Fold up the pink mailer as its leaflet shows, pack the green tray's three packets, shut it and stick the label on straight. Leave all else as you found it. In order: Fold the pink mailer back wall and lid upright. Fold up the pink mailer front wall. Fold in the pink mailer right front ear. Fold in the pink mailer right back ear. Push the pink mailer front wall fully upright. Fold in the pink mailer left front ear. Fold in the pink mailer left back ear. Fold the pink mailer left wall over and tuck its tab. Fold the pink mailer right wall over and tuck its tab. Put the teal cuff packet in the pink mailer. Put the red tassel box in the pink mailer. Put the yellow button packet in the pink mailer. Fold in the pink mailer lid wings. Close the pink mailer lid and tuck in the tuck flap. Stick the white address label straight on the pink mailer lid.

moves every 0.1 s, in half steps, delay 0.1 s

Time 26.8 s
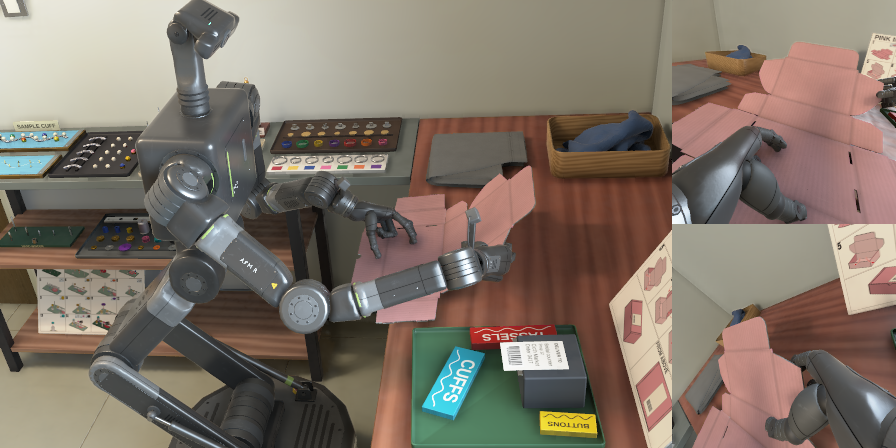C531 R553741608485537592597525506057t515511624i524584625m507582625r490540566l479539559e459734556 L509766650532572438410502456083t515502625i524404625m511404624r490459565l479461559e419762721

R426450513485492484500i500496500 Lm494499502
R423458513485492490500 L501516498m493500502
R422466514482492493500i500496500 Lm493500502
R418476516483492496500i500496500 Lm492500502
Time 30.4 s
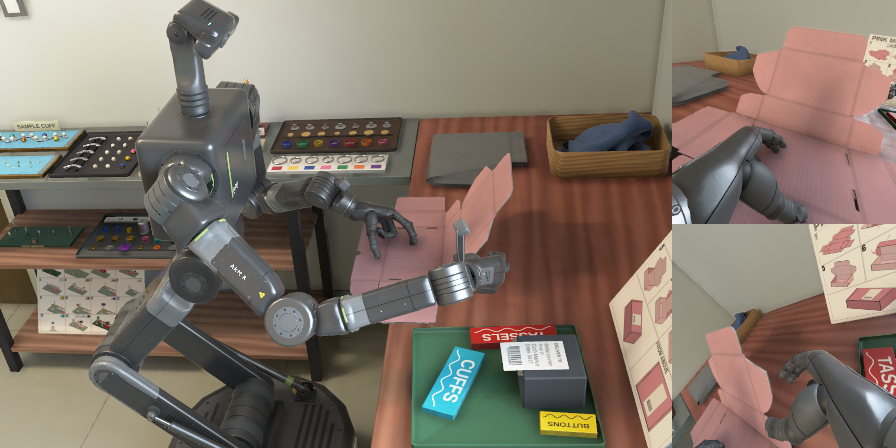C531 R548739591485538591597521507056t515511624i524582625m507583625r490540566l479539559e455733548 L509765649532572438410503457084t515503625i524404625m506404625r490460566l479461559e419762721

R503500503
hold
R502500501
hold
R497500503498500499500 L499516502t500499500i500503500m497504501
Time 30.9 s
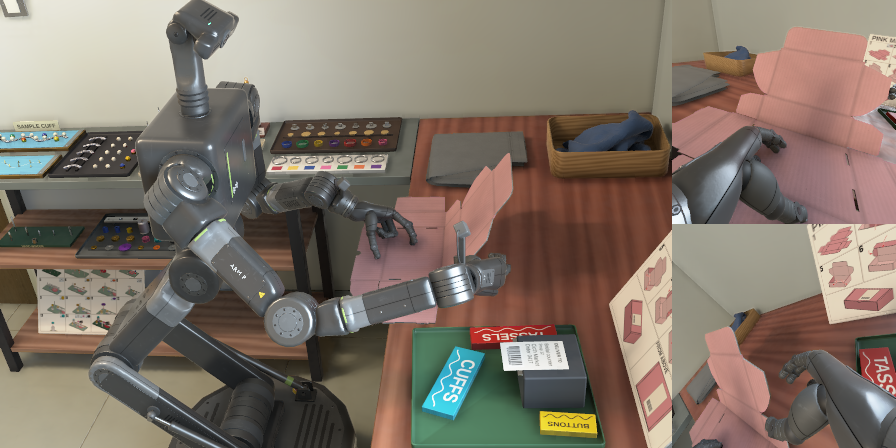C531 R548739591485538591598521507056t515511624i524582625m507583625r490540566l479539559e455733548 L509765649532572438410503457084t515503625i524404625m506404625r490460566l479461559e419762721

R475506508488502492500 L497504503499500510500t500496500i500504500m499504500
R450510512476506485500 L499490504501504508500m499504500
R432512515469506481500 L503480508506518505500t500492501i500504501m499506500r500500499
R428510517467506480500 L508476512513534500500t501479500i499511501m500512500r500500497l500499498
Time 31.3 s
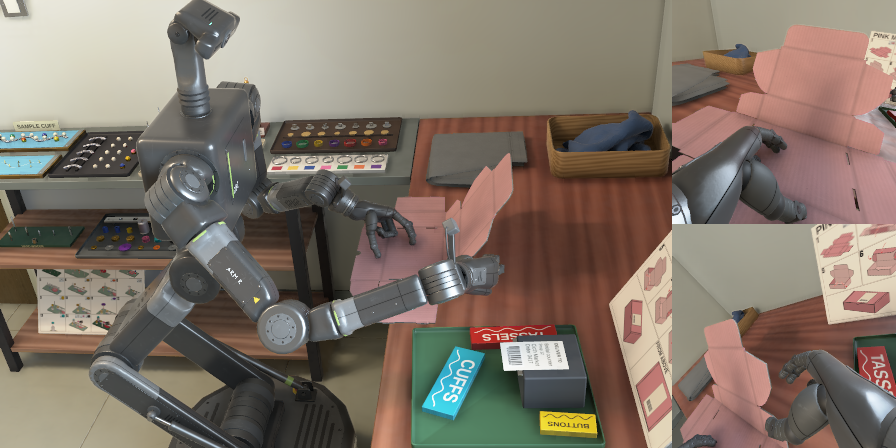C531 R544741592489546588599517503056t515511624i524582625m507583625r490540566l479539559e449736545 L509765650529573438409501458078t515499625i524407625m506405625r490460566l479461559e420762721

R428512520467506480500 L514482517521546497500t501471498i499515500m500514499l501500497
R431512519469506478500 L518488518524554497500t500507499i500496499m500497500r500500501l500500501
R431512519469504478500 L521492518525558495500i501490499l500500502e588432591
R431514522470504480500 L520494517524560494500l500500502
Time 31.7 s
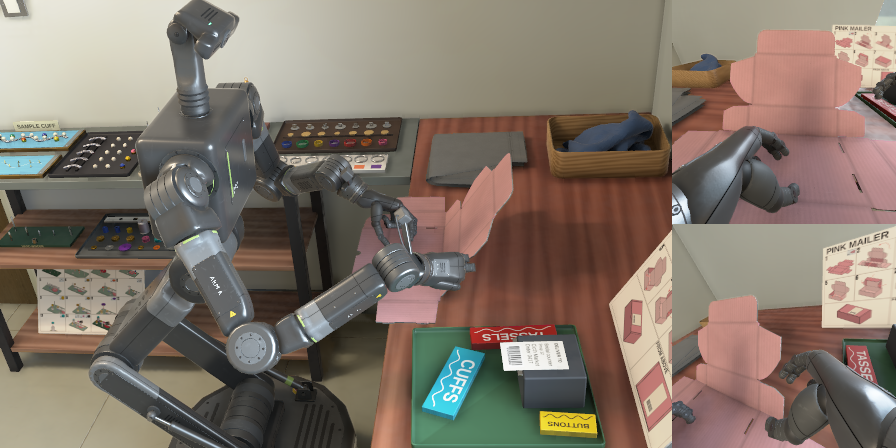C531 R530744595502566575600502496056t515511624i524582625m507583625r490540566l479539559e434741538 L510762653513580442401506487047t516479625i523418626m506417625r490460564l479461557e434755735

R432514526470502480500 L517496517524560494500
R434514530473500479500 L515494516525560495500
R436514535474498478500 L517494514526558494500
R438516539476498479500 L518494513525558492500
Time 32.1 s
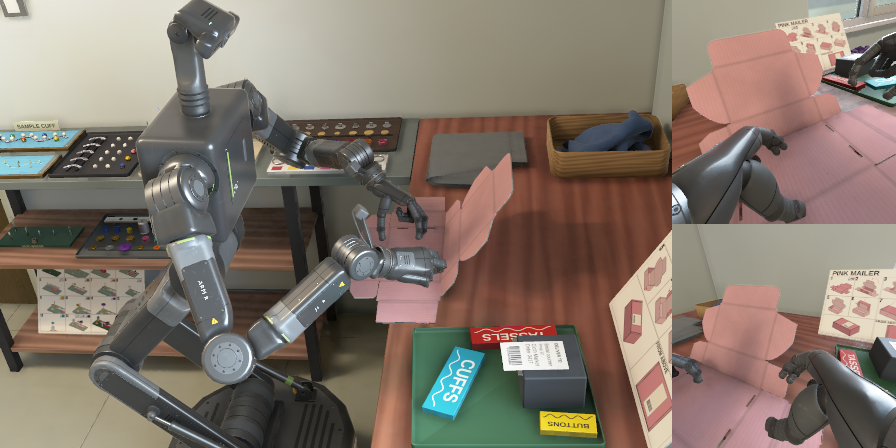C531 R516748599514579559599486495056t515511624i524582625m507583625r490540566l479539559e422744535 L513762656494589456405508529075t515498625i524408625m506408625r490460566l479461559e450740749

R441514541476496479500 L516498512523560491500
R444514547479496479500 L516498512522560490500
R445514548479494479500 L518500510519560487500
R445514548479494479500 L519502508516560485500
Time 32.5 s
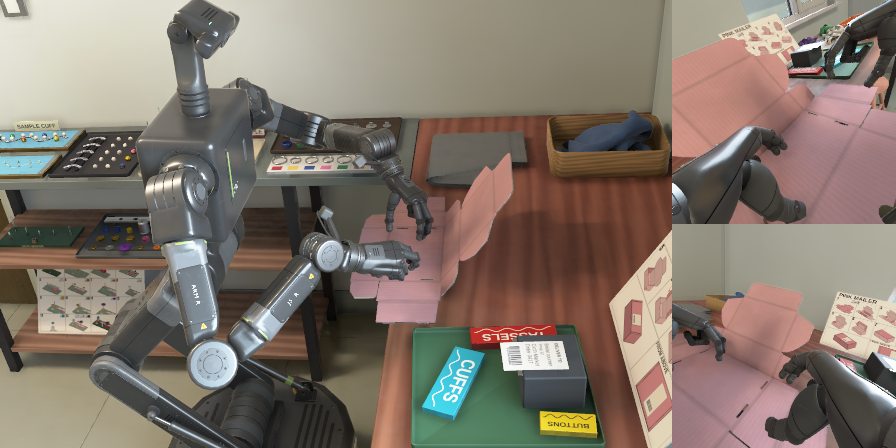C531 R505751607525585546596471501056t515511624i524582625m507583625r490540566l479539559e413749539 L517761660486596476425506566076t515499625i524408625m506408625r490460566l479461559e462730751

R447514547479494479500 L519504506513560479500
R445516548480492480500 L519504506511562478500
R445516548480492480500e451520532 L520506504510562477500
R447516547481494479500e446518535 L520506504508560478500
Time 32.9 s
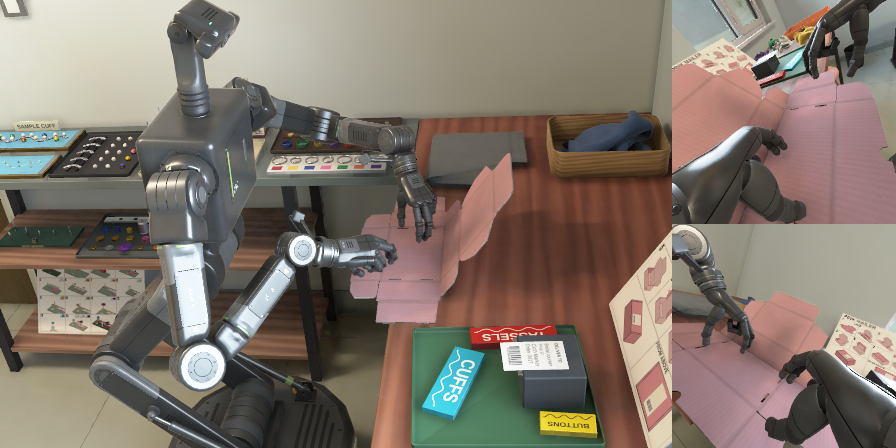C531 R494754617536587534590458510056t515511624i524582625m507583625r490540566l479539559e404754546 L521762662491599490459506591076t515499625i524408625m506408625r490460566l479461559e469727749

R452520546481496479500e442518543 L520506504510560479500
R461526545483498480500e440516548 L519506506510558479500
R473534543484502481500e443514554 L515514505507544482500
R482540542489504482500e442512558 L509524502505528488500
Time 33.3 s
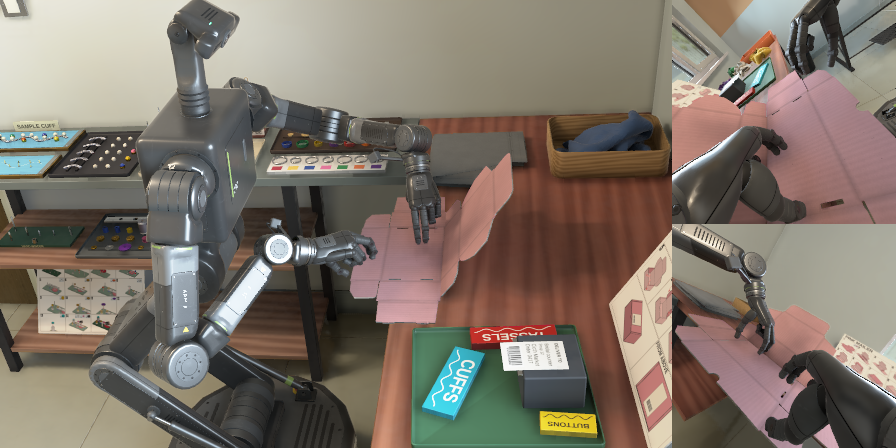C531 R485758626547585524583448519056t515511624i524582625m507583625r490540566l479539559e393758554 L525764663504600497501503600076t515499625i524408625m506408625r490460566l479461559e475725744

R492542540492506482500e447510562 L504530501502512494500
R500542537493506484500 L502530501501504498500
R527528518 L499530502
R551506499 Lt498499500
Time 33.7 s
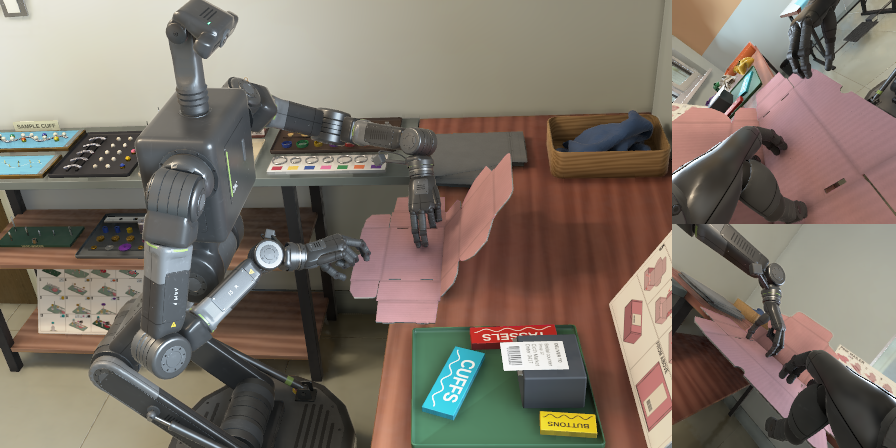C531 R483766634558579517577439520056t515511624i524582625m507583625r490540566l479539559e382760567 L527766664509600498514501599076t516499624i524408625m506408625r490460566l479461559e476726742

R553478490499500502500
R535458493499500504500
R524444497499500507500 Li500498501
R527440497499500507500t499504500
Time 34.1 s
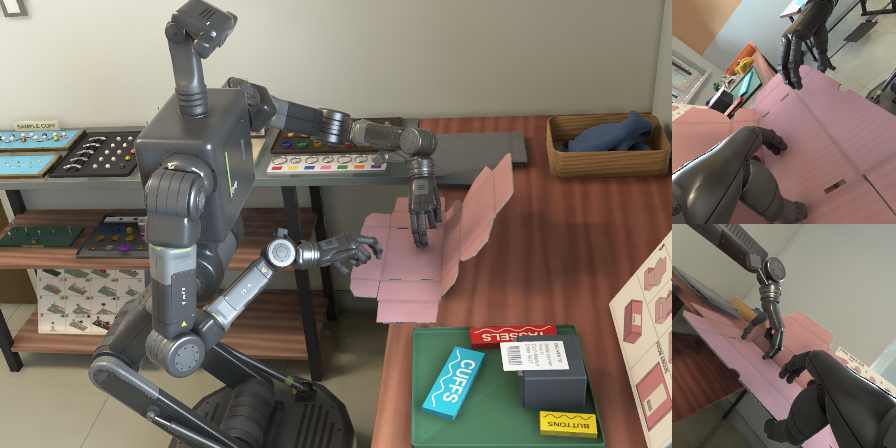C531 R490765634559579515576439521059t516509624i524582625m507583625r490540566l479539559e391762568 L527766663509600498514501599077t516500624i523409625m506408625r490460566l479461559e476726742

R535444496498500509500t499507500 L500530503t497498500
R543450492498500509500t499509500 Lt497498500i501498500
R553462490497500510500t499510500
R562472490497500510500t499511500e588494505 Lt497497500i502498500
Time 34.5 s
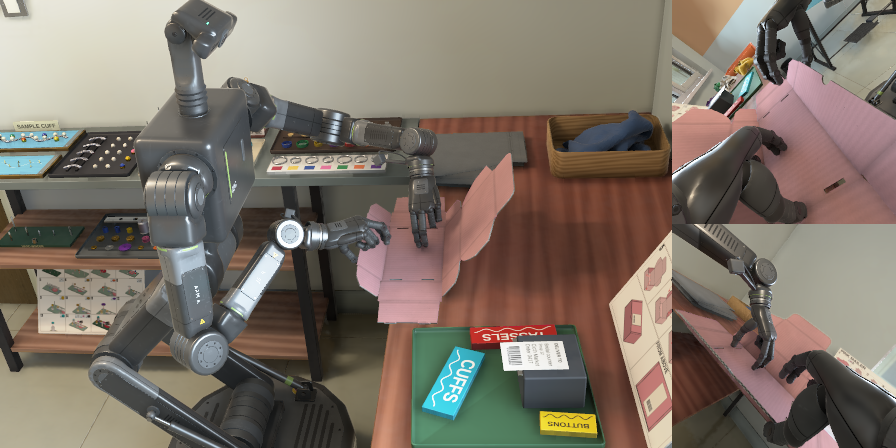C531 R496754633554583514580444521062t515506624i524582625m507583625r490540566l479539559e403763569 L527766663509600497514502599076t516500624i523409626m506408625r490460566l479461559e476726742

R563484491497500513500t499512500 Li502498500
R566496491497500513500t499513500 Lt496497500
R564510489498500511500t499512500 Li503498500
R559518490498500509500t500511500e551484486
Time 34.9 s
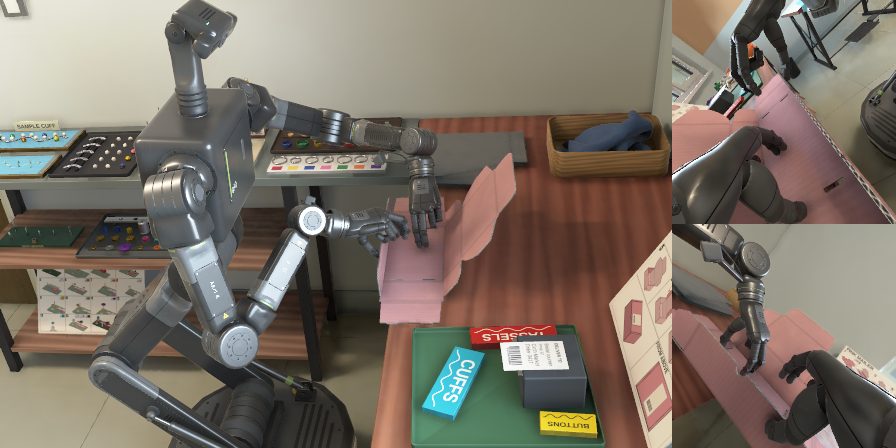C531 R507751632547588512585452523058t514509624i524582625m507583625r490540566l479539559e420762570 L527766663509600497513501599076t516499624i523408626m506408625r490460566l479461559e476726742

R539516491498500506500e536486483 Lt495497501i503498500
R515506495499500502500
R483494501501500496500
R455484506503500490500 Lt494497500
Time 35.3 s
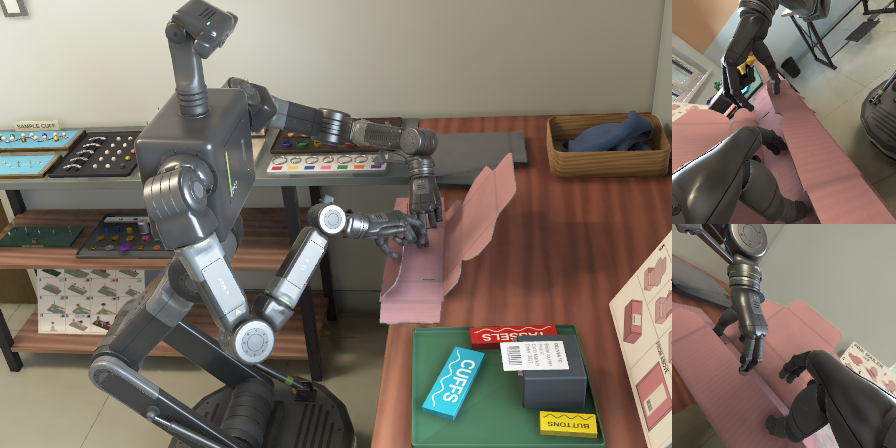C531 R514753630543590511587456523053t515514625i524582625m507583625r490540566l479539559e427759569 L527766663509600498513501599076t517499625i523408626m506408625r490460566l479461559e476726742

R440488509503500487500t500503500
R435498508503500487500t500501500 Li503497500
R435512508503500487500t501499500 Lt493497500
R442522506505500488500t501497500
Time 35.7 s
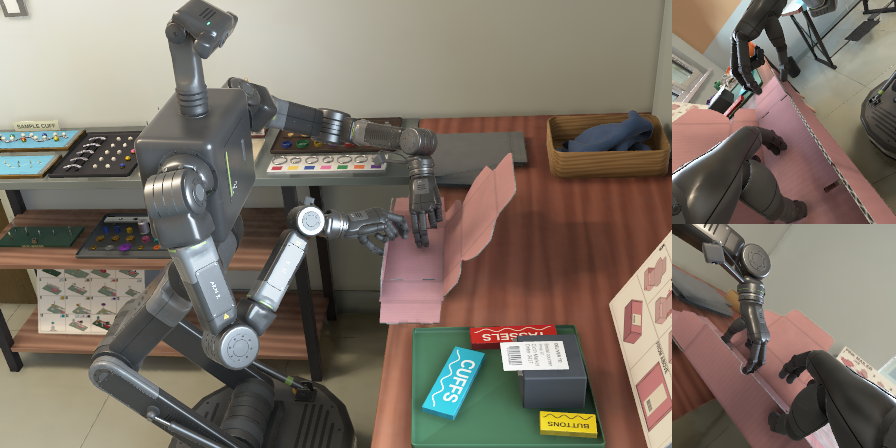C531 R504751632550586513583449522049t514518624i524582625m507583625r490540566l479539559e416762568 L527766664509600498513501599076t517499625i523408626m506408625r490460566l479461559e476726742

R465518504t501495500
R486508501t500495500 Li503498499
Rt500496500 Lt492498499i504498499
R504500498500500500500 L499530502
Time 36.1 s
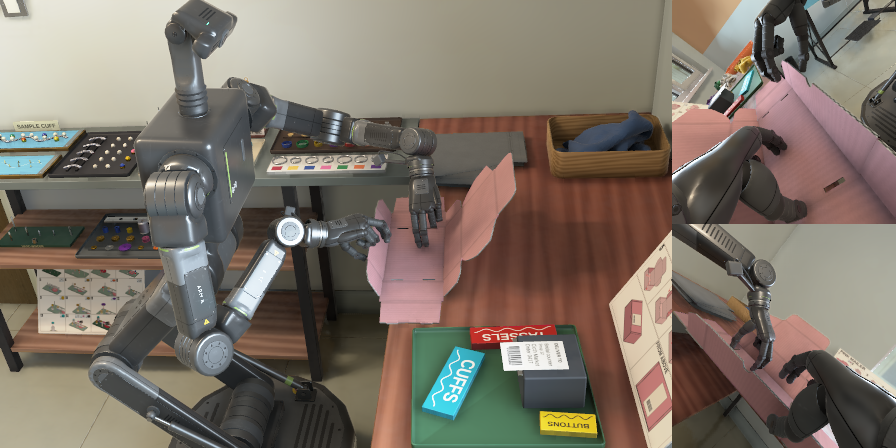C531 R495754633554583514580444521053t515514624i524582625m507583625r490540566l479539559e404763567 L527766664509600498512501599076t516499625i523408625m506408625r490460566l479461559e476726742

Li503498500
Rt500499500
R503500500 Li502499501e488522492
Lt496497500e483540480
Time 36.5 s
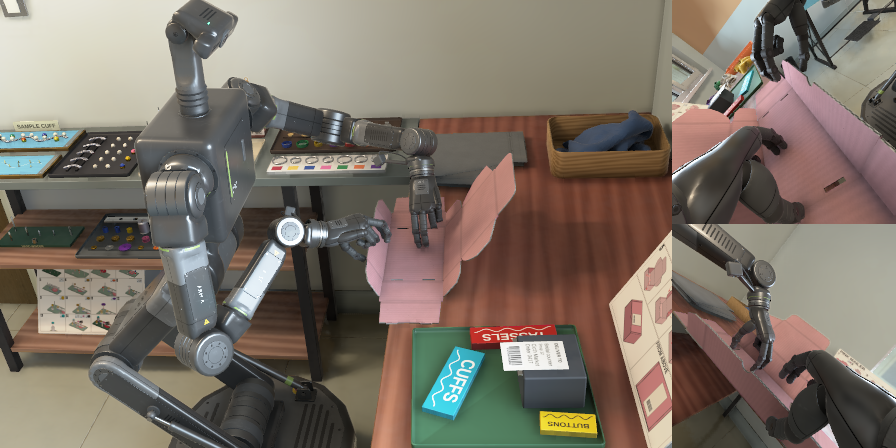C531 R496753633555583514580444521055t515512624i524582625m507583625r490540566l479539559e404763567 L527766664509600498513501599077t513499624i525407625m506408625r490460566l479461559e476726742

Le478552470
Lt497497501e476554464
Le474556459
Li501499501e474554457
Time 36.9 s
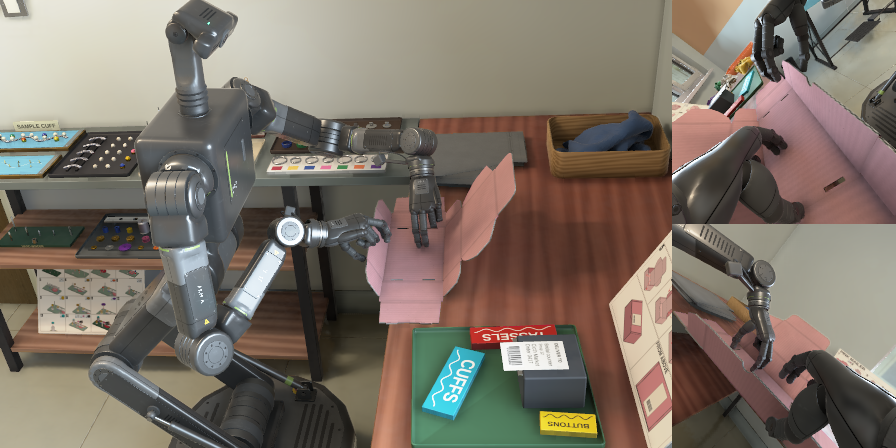C531 R496753634555583514580444521056t515511624i524582625m507583625r490540566l479539559e404763567 L527766664509600497513501599076t513499624i524407625m506408625r490460566l479461559e473733737

Lt498498500i501499500e475550455
hold
Lt501496500i500501500m500502500
Lt502489501i500505501m500505500r500500497l500500498
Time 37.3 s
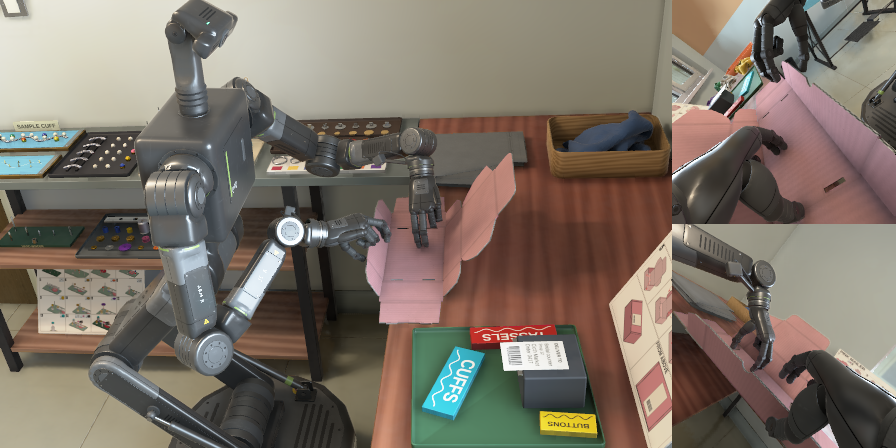C531 R496753633555583514580444521056t515511624i524582625m507583625r490540566l479539559e404763567 L527766663509600497513501599076t513499624i524408625m506408625r490460566l479461559e470741730

Lt502488501i500506501m500506500l501500497
Lt502491501i500505501m500502500r500500497
Lt502493500i500504500m500499500r500500497l501499497
Rt500494500i500506500m500505500 L499530502t502495500i500503500m500497500
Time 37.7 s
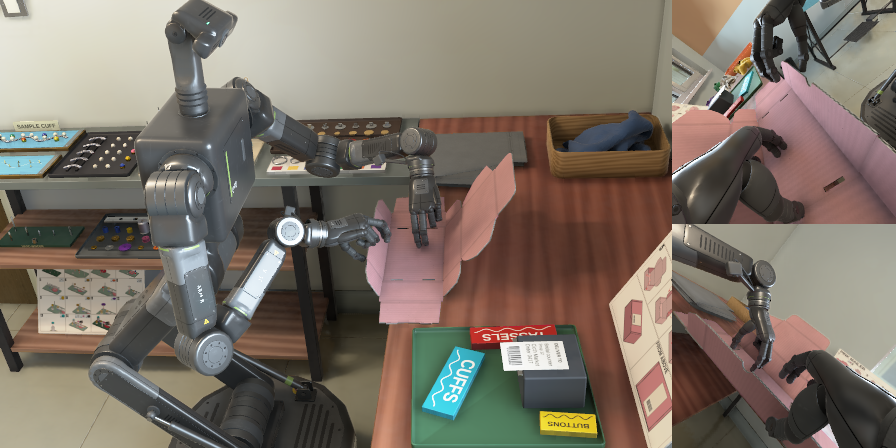C531 R496754633555583514580444521056t515511624i524582625m507583625r490540566l479539559e404763567 L527766664509600498514501599073t513498624i524407626m506413625r491460563l479461557e470741729

Rt500489500i500511500m500511500 L498530506t502496500r499499498l500499498
R502502483501494498500t500487500i500513500m500513500 Lt502497501i500502501m500498500
R500506457501486496500 Lt502498501r500500501l500500501
R502508433501484496500e493458386 Lm500499500r500500502l500501502
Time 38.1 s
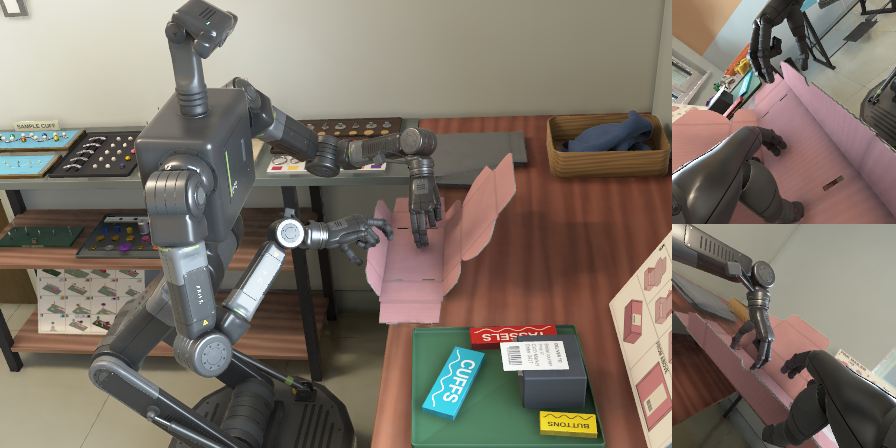C531 R495754632555582516579443523080t515500625i524594625m507594625r490540566l479539559e404762566 L527766664510600498514501599075t513498624i523406625m506410625r490459560l479460554e470741730

R508506420501486498500e494448381 Lt502500500m500499500r500500502l500501502
R523498427500488500500e510446400 L499530504i501502500r500500502l500500502
R542490449499488502500e536454425
R556482477499484502500e567458447
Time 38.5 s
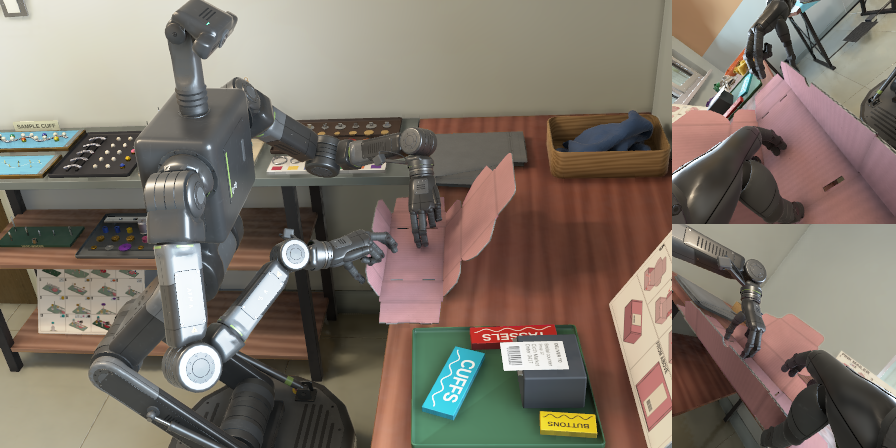C531 R497754617554581522575442531084t515497624i524596625m507596625r490540566l479539559e403753544 L527766664509600497514501599076t513498624i523407625m506409625r490459563l478460557e470741730

R564480502498478506500 Lr500500501
R563482522496474507500 Lm500499500l501501501
R555486537496474507500
R542492552495478509500t500503500 Lr500500501
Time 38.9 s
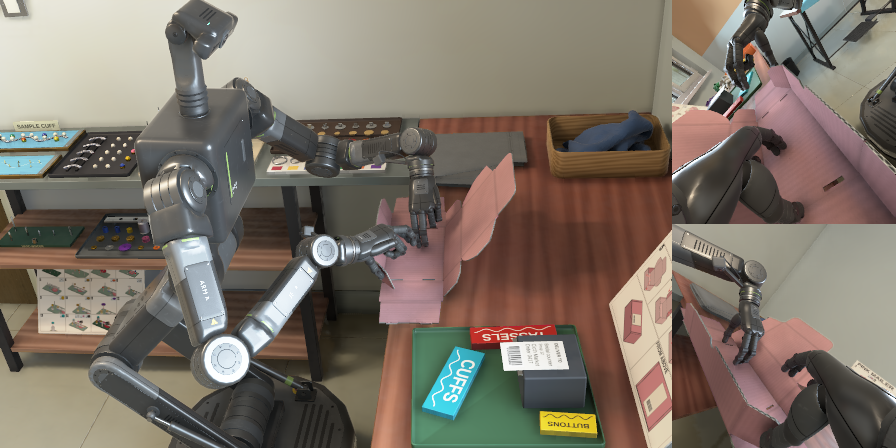C531 R509751618548583528571445543086t515495624i524596625m507596625r490540566l479539559e420744535 L527766664510600498514501599076t513498624i523406625m506408625r490459564l479461558e470741730

R527498563494484510500
R514504567491492513500t500504501
R499510565487496518500
R488518563485500521500t501504501
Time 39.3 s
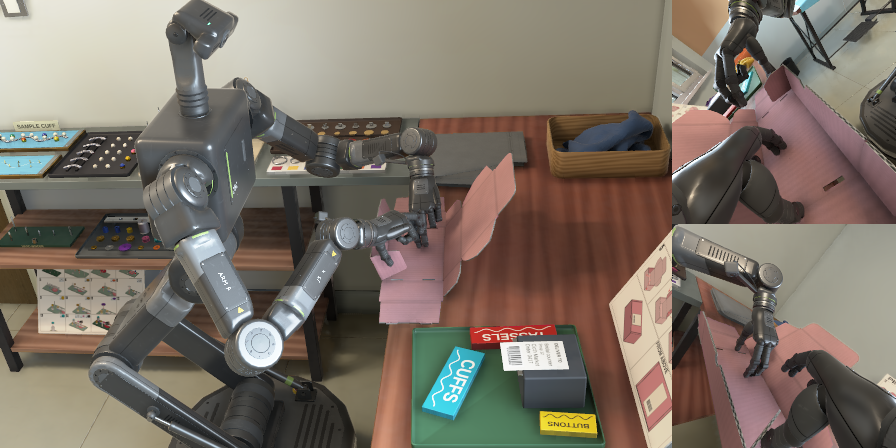C531 R513751630538588528571453553086t514496624i524596625m507596625r490540566l479539559e435742539 L527766664509600498514501599076t513498624i523406625m506408625r490459565l479461558e470741730

R480528557483500523500
R480528541487500518500t502503500
R489514519494500510500t503501500
R505496491503500497500
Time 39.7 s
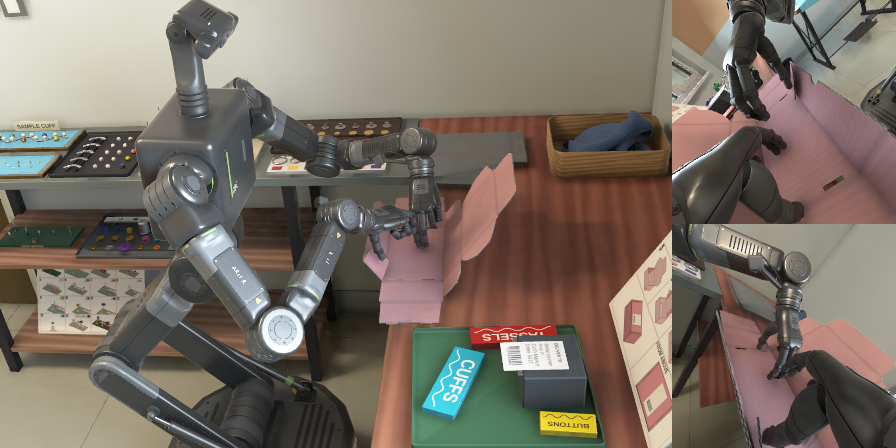C531 R509755639526595519576468557082t514499625i524596625m507596625r490540566l479539559e444744550 L527766664509600498514501599076t513498624i523406625m506408625r490459565l479461558e470741730

R523476464512500484500
R528470440518500476500t501498500
R521476423519500474500
R509488418522510487500t500498500
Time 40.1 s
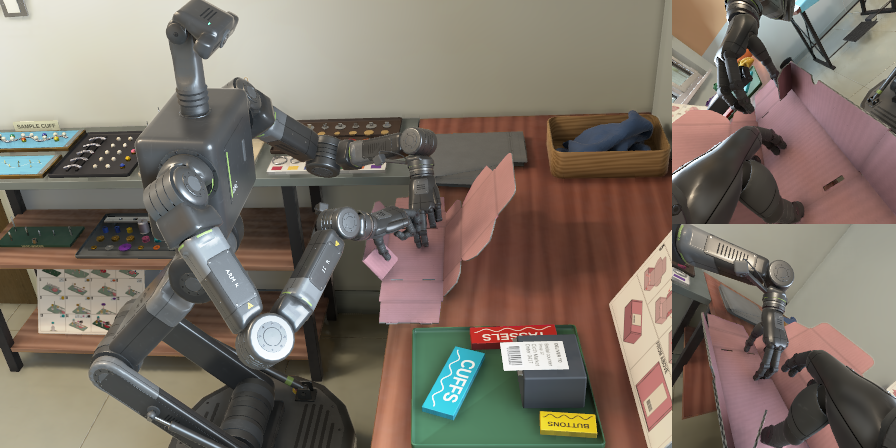C531 R512751632536590526572456554082t516499625i524596625m507596625r490540566l479539559e440743545 L527766664510600498514501599076t513498624i523406625m506408625r490459565l479461558e470741730

R501494422525524508500t499499500e440492456
R496496431528536529500t499499500
R498498435527540539500
R498500438527540542500
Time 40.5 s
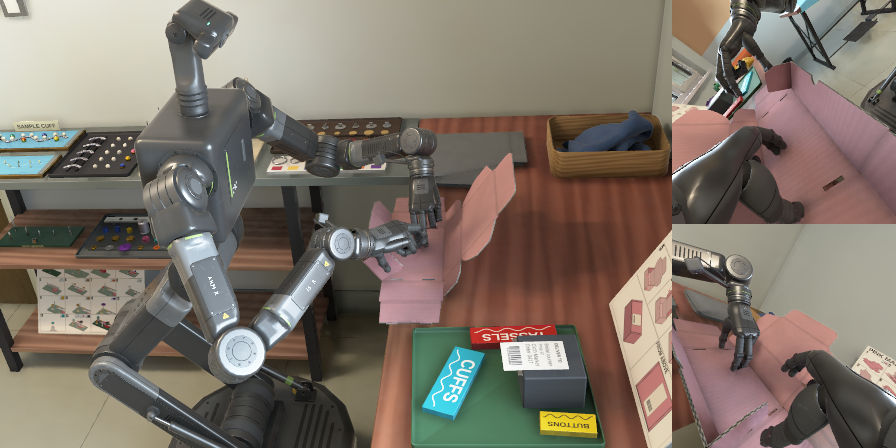C531 R512749617534587535583454532084t515497625i524596625m507596625r490540566l479539559e428741535 L527766664510600498514501599076t513498624i523406625m506408625r490459565l479461558e470741730

R503502439527540542500
R507506443527538545500
R516512448528532548500
R523516451526530549500
